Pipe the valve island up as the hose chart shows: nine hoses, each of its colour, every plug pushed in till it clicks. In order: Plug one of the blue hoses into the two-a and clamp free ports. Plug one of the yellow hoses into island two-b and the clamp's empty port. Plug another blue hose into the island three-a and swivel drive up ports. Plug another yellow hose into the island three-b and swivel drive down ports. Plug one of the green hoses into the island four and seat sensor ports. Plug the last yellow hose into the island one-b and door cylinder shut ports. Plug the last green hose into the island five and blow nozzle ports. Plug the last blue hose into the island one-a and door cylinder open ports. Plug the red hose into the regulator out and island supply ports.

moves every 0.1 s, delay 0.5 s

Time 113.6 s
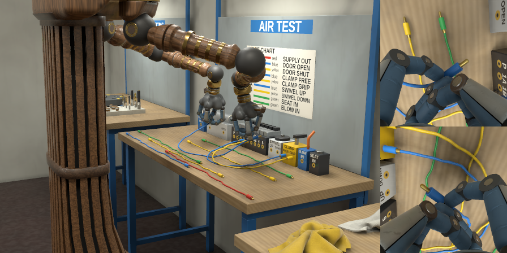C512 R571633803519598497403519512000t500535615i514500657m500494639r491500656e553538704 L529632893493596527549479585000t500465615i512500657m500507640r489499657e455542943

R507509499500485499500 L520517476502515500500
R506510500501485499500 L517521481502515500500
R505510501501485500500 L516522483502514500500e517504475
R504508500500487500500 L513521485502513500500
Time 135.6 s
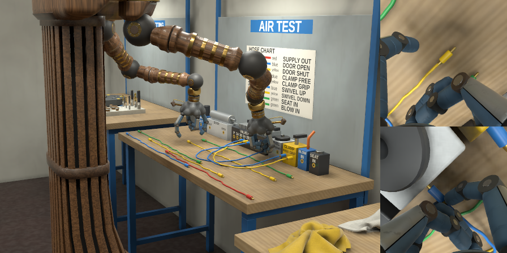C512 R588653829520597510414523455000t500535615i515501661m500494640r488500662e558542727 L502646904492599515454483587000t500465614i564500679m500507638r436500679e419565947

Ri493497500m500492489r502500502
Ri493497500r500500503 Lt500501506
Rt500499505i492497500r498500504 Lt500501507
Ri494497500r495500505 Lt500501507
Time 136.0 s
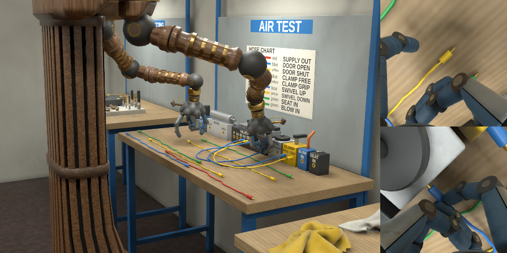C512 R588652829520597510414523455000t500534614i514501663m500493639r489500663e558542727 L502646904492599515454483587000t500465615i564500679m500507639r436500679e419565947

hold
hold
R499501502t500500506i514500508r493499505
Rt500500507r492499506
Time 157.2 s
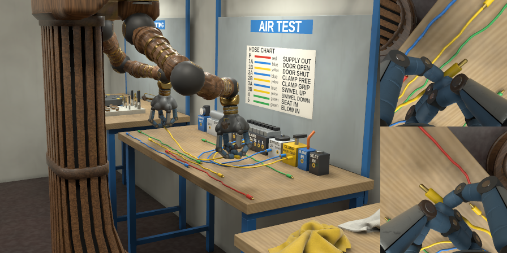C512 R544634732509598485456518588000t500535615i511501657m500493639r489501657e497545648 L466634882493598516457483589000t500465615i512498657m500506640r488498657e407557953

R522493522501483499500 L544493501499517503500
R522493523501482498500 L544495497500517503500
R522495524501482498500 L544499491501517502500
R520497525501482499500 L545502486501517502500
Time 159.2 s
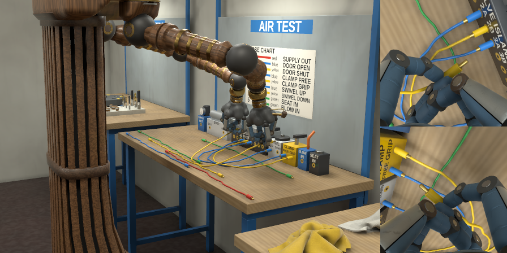C512 R583634787518598510403520483000t500535615i511501657m500493639r489501657e543534684 L555637856496595532574481565000t500465615i512498657m500507639r488498657e490539907

R499502502
hold
L499499501
hold
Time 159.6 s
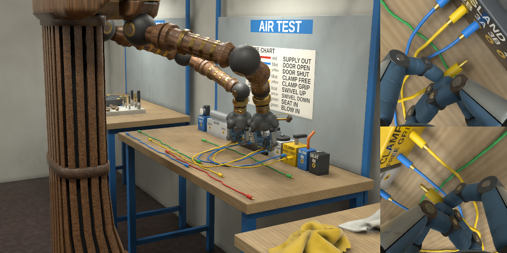C512 R586641793515598515410520461000t500535615i511501657m500493640r489501657e546535689 L560647852502593536587481546000t500465615i512498657m500506640r488498657e493544899

hold
L502501502t500501506m500504494
L505503505499499501500t500502503m500504494r506500496
L508505508498498503500t500502502i494500496
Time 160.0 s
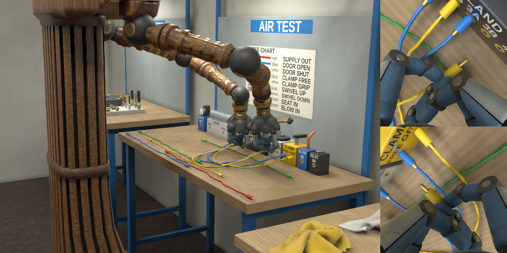C512 R586643794515597517412521457000t500535615i511501657m500493639r489501657e546536689 L561650852504593537589480541000t500465615i512498657m500507640r488498657e493545898

L511506510498498503500
L512506510498499502500t500501504
L511505509498499502500
L509503507499499501500
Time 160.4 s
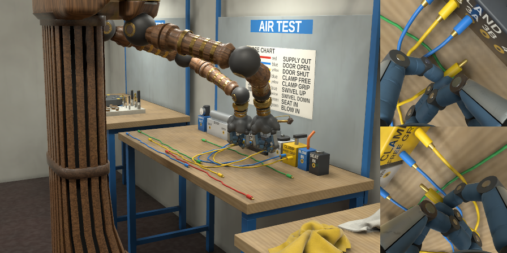C512 R587643794515597517412521457000t500535615i511501657m500493640r489501657e546536689 L562650852504593537589480541000t500465615i512498657m500506639r488498657e493545897

L506501505
L504499503
L503498503501500499500
L503497503502501497500
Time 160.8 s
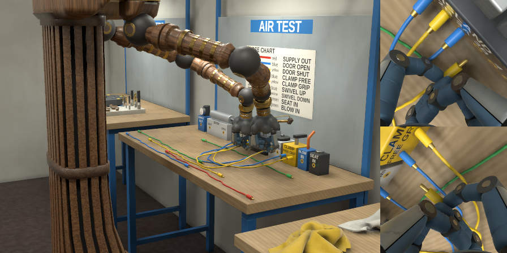C512 R587643794515597517412521457000t500535615i511501657m500493639r489501657e546536689 L567653856499594534589485544000t500466615i512498657m500507639r488498657e494547894

L503496501503502494500e502495500
L503496501503502495500
L504497502502501497500
L504498504501501498500
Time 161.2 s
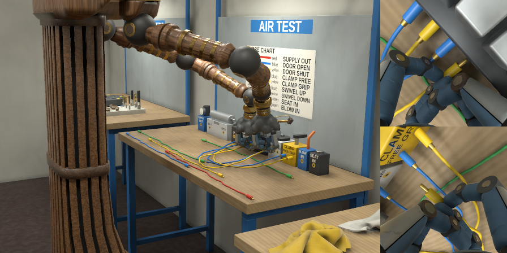C512 R587643794515597517412521457000t500535615i511501657m500493640r489501657e546536689 L571654858498594533588486545000t500466615i512498657m500507640r488498657e494548892

R499499500 L504498504501501498500
Lt500500506
L500498501
L498498501t500501508i496503497m500504494r505503496
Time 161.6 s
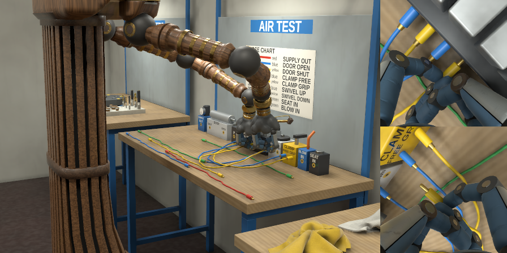C512 R586643794515597517412521457000t500535615i511501657m500493640r489501657e546536689 L573654858504593537588480542000t500466615i512497657m500507640r488497657e495546892

L497498500t500501508
hold
hold
hold
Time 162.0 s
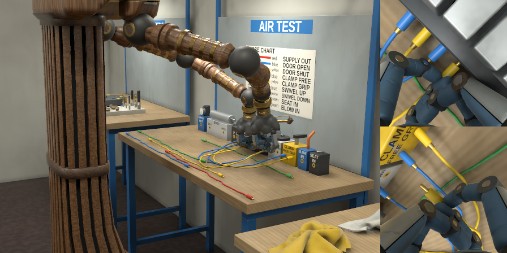C512 R586643794515597517412521457000t500535615i511501657m500493639r489501657e546536689 L574653859506592538588478541000t500466615i512495657m500507639r488495657e495546892

hold
hold
Lt500501504i506500504m500504494r494500504
Lt500501505i506502504r494502504
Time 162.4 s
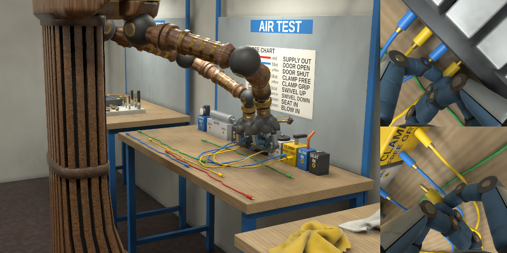C512 R587643794515597517412521457000t500535615i511501657m500493640r489501657e546536689 L573653859506592538588477541000t500465615i512496657m500506640r488496657e495546893

Lt500501506i505504503r494504504
Li497503500r500503502
Lt500502503i497502500m500504494r503501500
Li497500500m500504494r503500500
Li497500500r503500500
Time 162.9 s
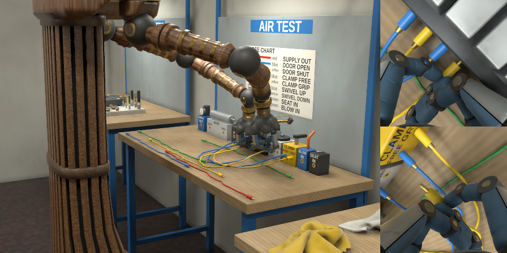C512 R587643794515597517412521457000t500535615i511501657m500493639r489501657e546536689 L573653859506592538588477541000t500465615i513497658m500507639r488496658e495546893

Li497499500r503499500
Lt500500504
Lt500500505i497498500r503499500
Lt500500506m500504494
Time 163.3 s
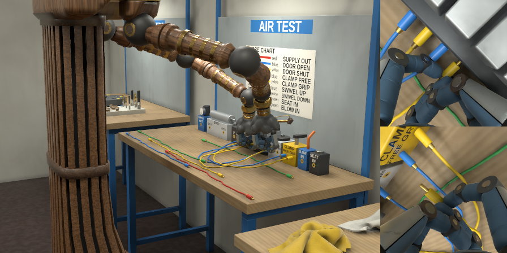C512 R587643794515597517412521457000t500535615i511501657m500493640r489501657e546536689 L573653859506592538588477541000t500465615i515500661m500506640r484500662e495546893

Lr503499500
Lt500500507i493499500m500508489r505500501
L498499500500500499500i493501500r507500500
L497498499501501498500t500501505i493503500m500508489r507502500
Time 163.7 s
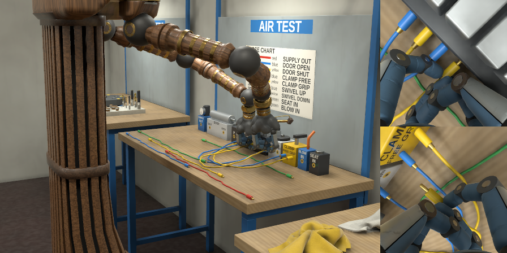C512 R587643794515597517412521457000t500535615i511501657m500493639r489501657e546536689 L573653859506592538588477541000t500466615i514500662m500507639r485499663e495546893

L497497499502502496500i493504500r505503501
L497496498502503495500i493505499r502503502
L497495498503503495500i494504500r497502504
L497495497503503495500
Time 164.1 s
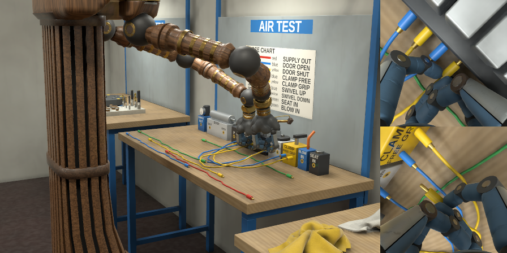C512 R587643794515597517412521457000t500535615i511501657m500493640r489501657e546536689 L573653859506592538588477541000t500465615i513498663m500507640r486498664e495546893

L497495497503503495500
L497495497502503495500t500500507i514496508m500508489r488496507
L497495498502502496500i515493508r484494507
L497496499502501498500i516493508r488496506
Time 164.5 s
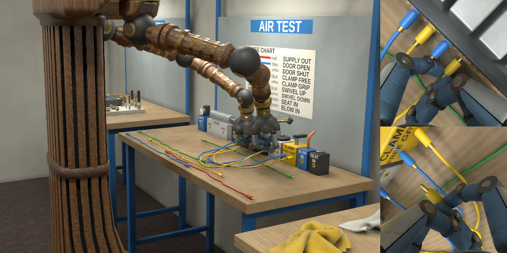C512 R586643794515597517412521457000t500535615i511501657m500493639r489501657e546536689 L573652858512591540588472538000t500465615i511500668m500507639r486500670e494545895

L498498499501501499500t500501505i504500504r500501502
Li497503502r506503500
Li495504501r507503499
hold
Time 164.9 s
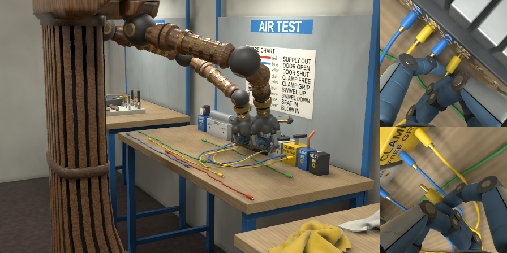C512 R587643794515597517412521457000t500535615i511501657m500493640r489501657e546536689 L572650857521588543587464533000t500465615i511502670m500507639r482501674e494544897

Lt500500507i493501500r507501500
Li492501499r507500500
Li490501498r508500500
Li488500495r510500497
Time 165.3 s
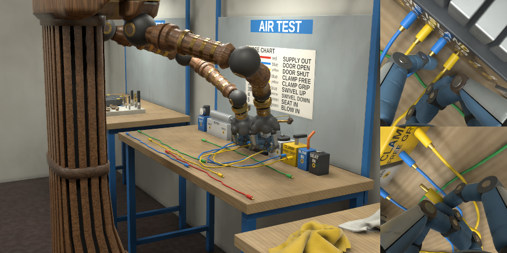C512 R587643794515597517412521457000t500535615i511501657m500493639r489501657e546536689 L572649856523587544587461531000t500466615i523497678m500507640r473499679e494543897

Li488500495r511500496
Lt500501505i487500493r512500494
Li485500491r513500493
Li485500490r513500493
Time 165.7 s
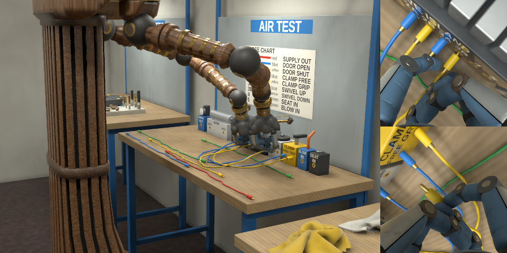C512 R587643794515597517412521457000t500535615i511501657m500493640r489501657e546536689 L572649857523587544587461531000t500465615i516500679m500508639r480500679e494543897

hold
Lt500500506
Lt500500507
hold
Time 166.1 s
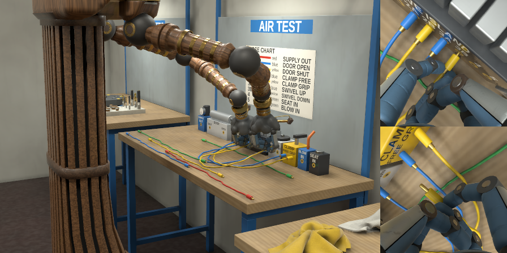C512 R587643794515597517412521457000t500535615i511501657m500493639r489501657e546536689 L572649857523587544587461531000t500466615i510500677m500507640r486500679e494543897

hold
L500498502
L501498503
L503497504
L505497505
L507497506
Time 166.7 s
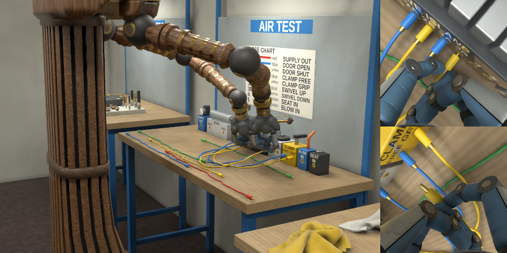C512 R587643794515597517412521457000t500535615i511501657m500493640r489501657e546536689 L572649857523587544587461531000t500465615i509500677m500508639r486500679e494543897

L508497507
L509496507e504495496
L510496508e504495496
L510496509
